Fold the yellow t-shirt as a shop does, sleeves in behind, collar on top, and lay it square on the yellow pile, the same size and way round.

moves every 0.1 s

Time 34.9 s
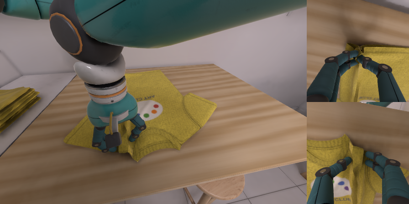C539 R482564284498600500406498465033t500476644i512526647m488526647e549482255 L452558381499600499594502535000t500506642i512494644m488494644e415490317 E535540

Rt500490502i500502500
Rt500496502i500499500m500501500
Rt500503500i500496499m500495499
Rt500509498i500492498m500491498
Rt500514496i500488497m500487497
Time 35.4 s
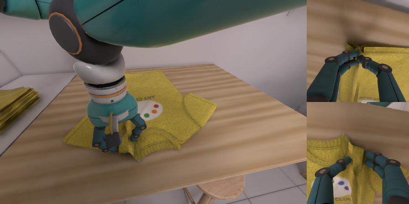C539 R482564284498600500406498465031t500476644i512524646m488524646e549482255 L452558381499600499594502535000t500506642i512494644m488494644e415490317 E535540

Rt500514496i500489497m500488497
Rt500510497i500491498m500490498
Rt500504500i500496500m500495500
Rt500499502i500499501m500499501
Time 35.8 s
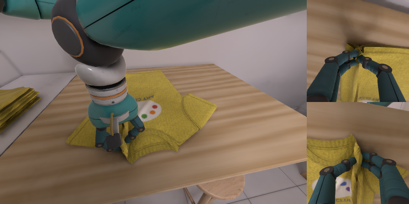C539 R482565284498600500406498465007t500489641i512514644m488512644e549482255 L452558381499600499594502535000t500506642i512494644m488494644e415490317 E535540

Rt500497503i500501502m500501502
Rt500497503i500502502m500502502
Rt500496502
Rt500499501i500499500m500500501
Rt500507498i500493498m500494498
Rt500515493i500486495m500487495
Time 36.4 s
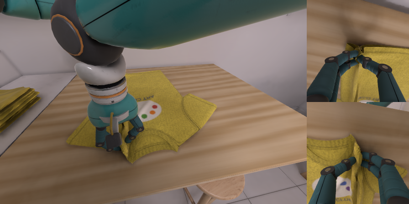C539 R482565284498600500406498465008t500488643i512514645m488512645e549482255 L452558381499600499594502535000t500506642i512494644m488494644e415490317 E535540

Rt500518491i500484494m500484494
Rt500517491i500486494m500486494
Rm500486494
Ri500486494m500486494
hold
Rt500517491
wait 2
R500498500 L500499500
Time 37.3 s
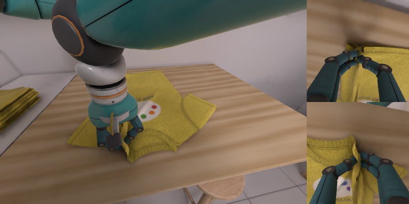C539 R482565284498600500406498465001t500491642i512510644m488509644e549482255 L452558381499600499594502535000t500506642i512494644m488494644e415490317 E535540

R500494500 L500498500
R500490501500500499500t500518491e499490502 L500496500
R500485501m500485494 L500495499500500499500
R499481500500500498500 L500493499
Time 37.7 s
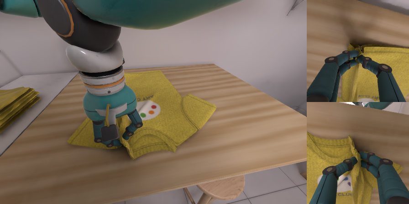C539 R482559284499600500406499465001t500491643i512510644m488509645e549479256 L452556380499600499594501535000t500506642i512494644m488494644e414489317 E535540

R500479500i500485494 L500491498501500499500
R502476499t500518490m500484493 L501486497
R506475498501499500500 L501483496500499500500
R508476497501498500500t500519490 L503480494499498500500
